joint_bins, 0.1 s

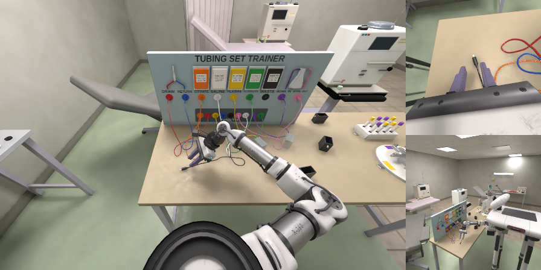R joints 70 73 -91 113 -69 76 -64, 645 51 65, -16 65 -74, 97 23 -1, 32. Torso joints 682. Base. Head 0 45. Camera 251 0 626, 71 0 -71, 0 -100 0

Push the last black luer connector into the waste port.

124 126 126 126 126 127 126 75 128 128 128 128 128 128
